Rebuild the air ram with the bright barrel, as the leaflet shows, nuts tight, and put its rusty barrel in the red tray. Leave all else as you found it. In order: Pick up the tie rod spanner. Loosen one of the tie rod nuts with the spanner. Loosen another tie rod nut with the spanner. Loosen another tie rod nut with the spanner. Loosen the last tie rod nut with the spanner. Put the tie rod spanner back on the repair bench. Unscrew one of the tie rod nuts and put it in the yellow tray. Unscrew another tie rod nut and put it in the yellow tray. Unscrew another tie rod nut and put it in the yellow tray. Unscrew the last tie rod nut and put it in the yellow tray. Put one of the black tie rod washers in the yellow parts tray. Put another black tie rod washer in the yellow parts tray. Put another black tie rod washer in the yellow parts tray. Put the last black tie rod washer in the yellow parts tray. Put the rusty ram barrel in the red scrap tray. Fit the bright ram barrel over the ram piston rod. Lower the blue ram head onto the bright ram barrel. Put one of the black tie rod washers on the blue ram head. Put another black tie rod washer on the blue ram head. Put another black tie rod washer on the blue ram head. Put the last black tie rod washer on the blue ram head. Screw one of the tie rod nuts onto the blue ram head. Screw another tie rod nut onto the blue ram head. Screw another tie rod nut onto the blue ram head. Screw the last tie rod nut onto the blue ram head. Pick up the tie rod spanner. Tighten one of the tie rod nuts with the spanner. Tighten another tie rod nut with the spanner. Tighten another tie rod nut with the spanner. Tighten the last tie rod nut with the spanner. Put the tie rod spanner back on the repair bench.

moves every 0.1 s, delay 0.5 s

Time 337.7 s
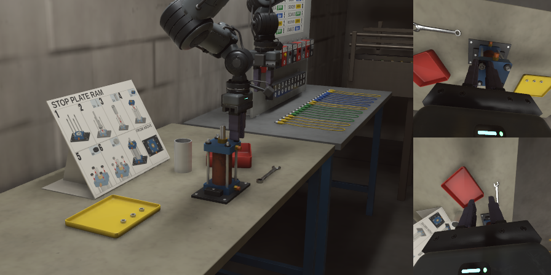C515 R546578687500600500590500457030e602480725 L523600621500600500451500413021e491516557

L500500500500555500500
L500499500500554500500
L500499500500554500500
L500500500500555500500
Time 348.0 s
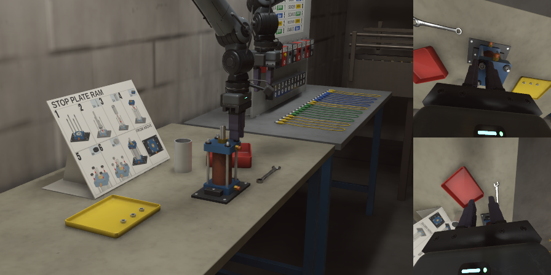C515 R546578687500600500590500457030e602480725 L523600621500600500452500412021e483477587

L500500500500476500496
L500500500500454500500e492519482
L500500500500445500500
L500500500500444500500
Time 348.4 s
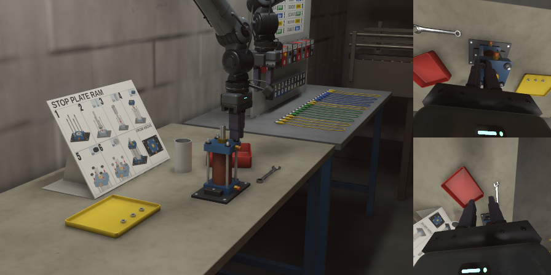C515 R546578687500600500590500457030e602480725 L523600621500600500449500414013e483476588

L500500500500444500500
L500500500500443500500
L500500500500443500500
L500500500500443500500
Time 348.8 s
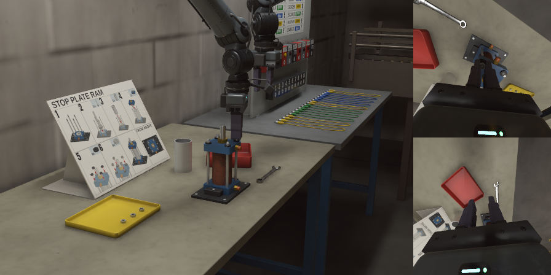C515 R546578687500600500590500457030e602480726 L523600621500600500494500400013e482480584

L500500500500444500500
L500500500500444500500
L500500500500443500500
L500500501500443500500
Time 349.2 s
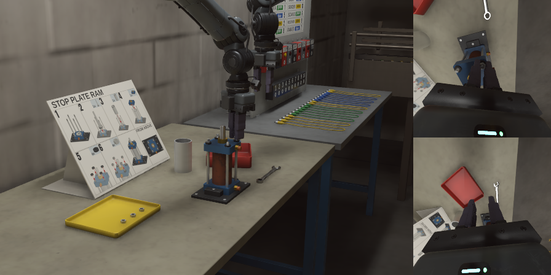C515 R546578687500600500590500457030e602480725 L523600621500600500572500431013e480490576

L500500500500443500500
L500500500500443500500
L500500500500444500500e504509493
L500500500500444500500e501503498
